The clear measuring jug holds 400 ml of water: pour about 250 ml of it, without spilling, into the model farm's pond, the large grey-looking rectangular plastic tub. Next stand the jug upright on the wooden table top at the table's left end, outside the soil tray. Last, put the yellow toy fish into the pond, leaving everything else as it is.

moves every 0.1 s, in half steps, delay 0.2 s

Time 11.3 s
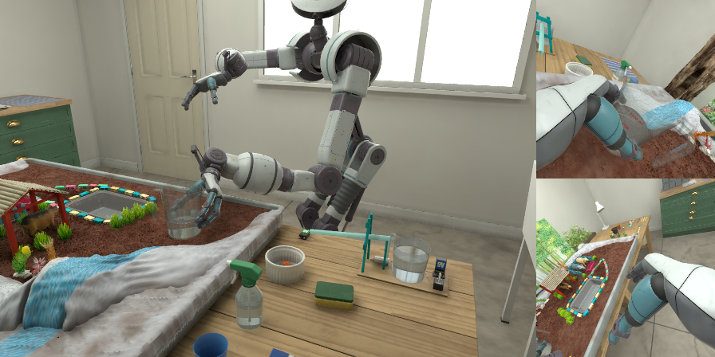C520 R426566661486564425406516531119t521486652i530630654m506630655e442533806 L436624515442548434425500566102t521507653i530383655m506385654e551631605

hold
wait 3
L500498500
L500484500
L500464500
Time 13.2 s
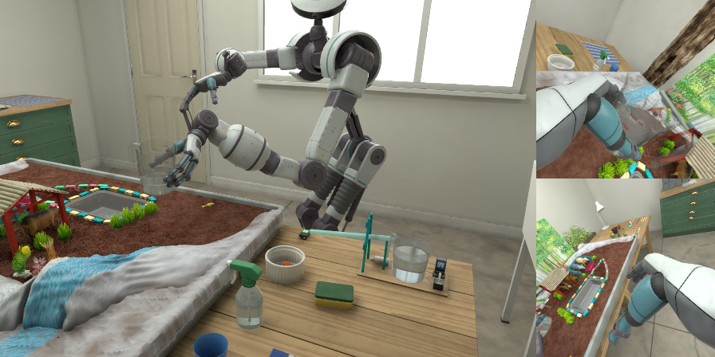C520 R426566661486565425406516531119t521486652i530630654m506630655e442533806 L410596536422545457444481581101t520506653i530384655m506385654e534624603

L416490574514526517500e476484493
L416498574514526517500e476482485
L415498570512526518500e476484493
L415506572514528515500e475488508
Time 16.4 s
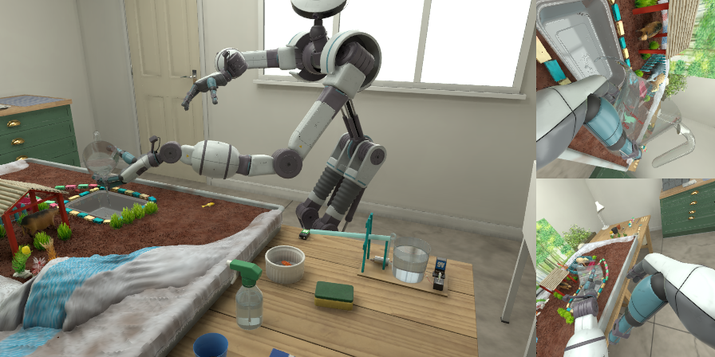C520 R426566661486564425406516531119t521486652i530630654m506630655e442533806 L343610592404482521527424559101t522506653i530383655m506385654e515617615

L500494500510500506500
L502498500509500504500
L502496500509500504500
L502496500507500505500
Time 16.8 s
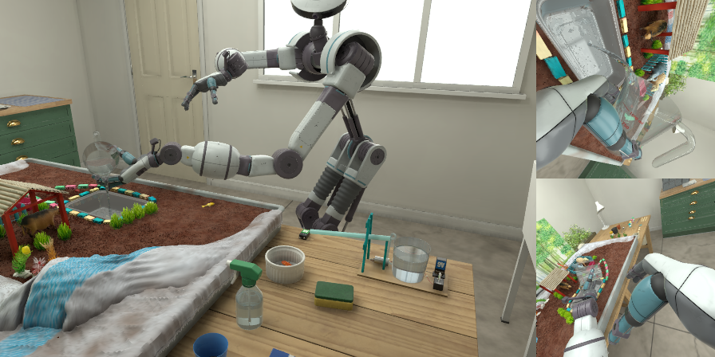C520 R426566661486564425406516531119t521486652i530630654m506630655e442533806 L344609592405478520530421554101t522506653i530383655m506385654e515618615

L502496500507500503500
L502498498507500503500t501474503i499516502
L502498498507500503500
L500498500505500503500
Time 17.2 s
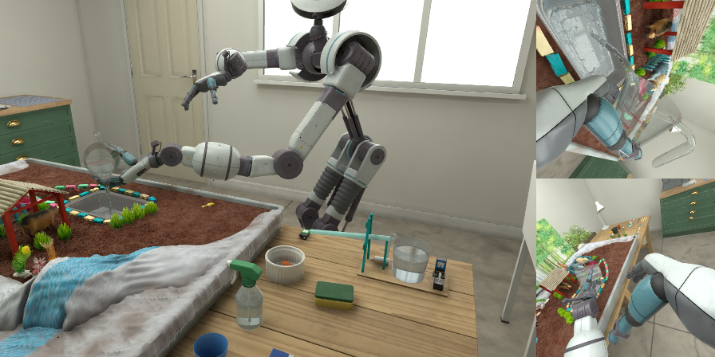C520 R426566661486564425406516531119t521486652i530630654m506630655e442533806 L344609592405474519532419550101t522506653i530383655m506385654e515618616

L500496500
L500496500502500502500
L502498498504500501500
L502498500
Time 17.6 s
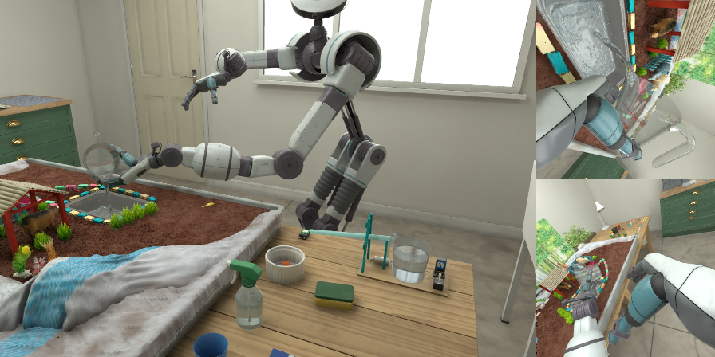C520 R426566661486564425406516531119t521486652i530630654m506630655e442533806 L344609591406472518533418547102t522506653i529383655m506385654e515618616

L502498500502500502500t500474502i500517501
hold
hold
L500498500498500500500
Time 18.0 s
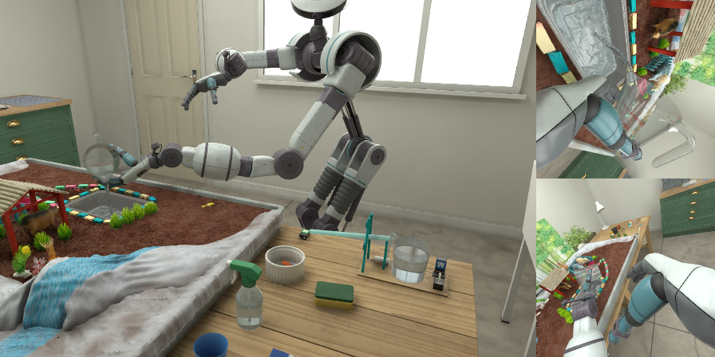C520 R426566661486564425406516531119t521486652i530630654m506630655e442533806 L344608591406471517534417544101t522507653i529384655m506386654e516618616

L498500502493500497500
L498500502489500494500e499498494
L497500505482500492500
L499500504475500489500
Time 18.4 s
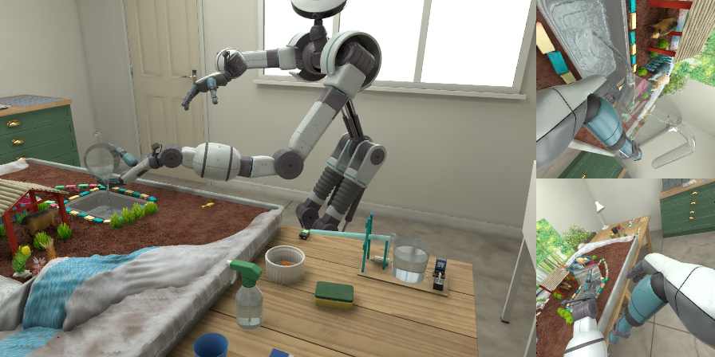C520 R426566661486564425406516531119t521486652i530630654m506630655e442533806 L344609591406472518533418547101t521507653i529384655m506386654e515618615

L497502507468500486500
L499502504466500485500e494492491
L498502502464500483500
L500502498464500483500
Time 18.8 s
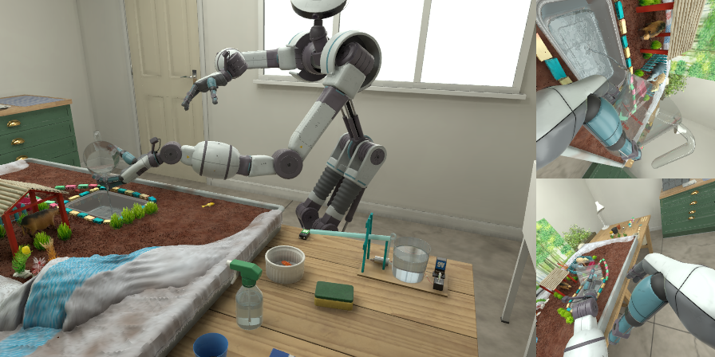C520 R426566661486564425406516531119t521486652i530630654m506630655e442533806 L344610592404484522526426561101t521507653i529384655m506386654e514617615

L502504500468500485500
L502502498472500486500
L502498498477500491500e497492484
L502498498484500493500
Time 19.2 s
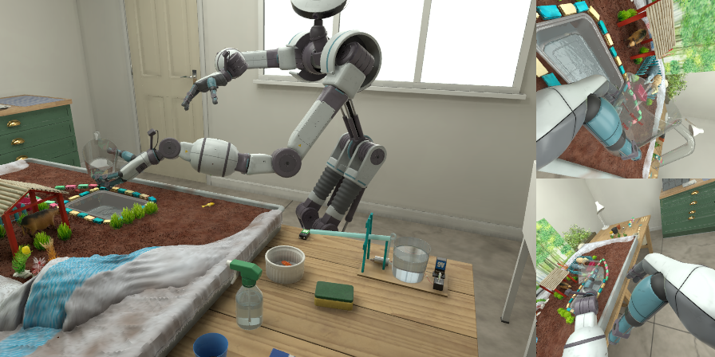C520 R426566661486564425406516531119t521486652i530630654m506630655e442533806 L344611592403499524519438576101t521507653i529384655m506386654e514616613

hold
L500498500498502498500
hold
hold
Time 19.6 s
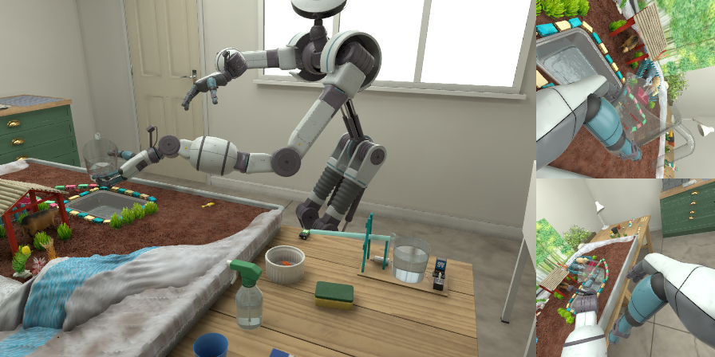C520 R426566661486564425406516531119t521486652i530630654m506630655e442533806 L344612592403508523516446583101t520507653i529385655m506386654e513615611

hold
hold
hold
Lt503474503i500515502m500510500
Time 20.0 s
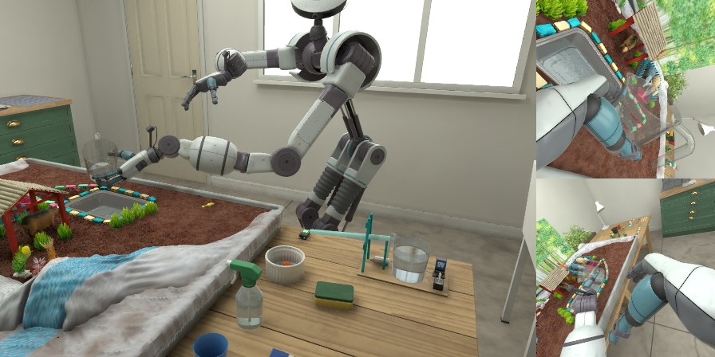C520 R426566661486564425406516531119t521486652i530630654m506630655e442533806 L344612592403508524516447583101t520507653i529385655m506386654e513615610

hold
hold
hold
hold
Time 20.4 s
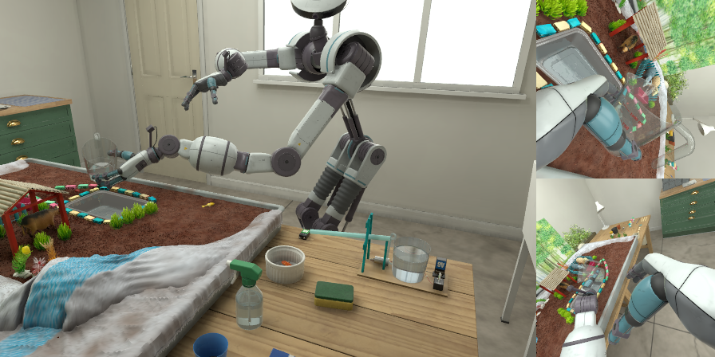C520 R426566661486564425406516531119t521486652i530630654m506630655e442533806 L344612592403508524516447583102t521507653i529384655m505386654e513615610

hold
hold
hold
hold
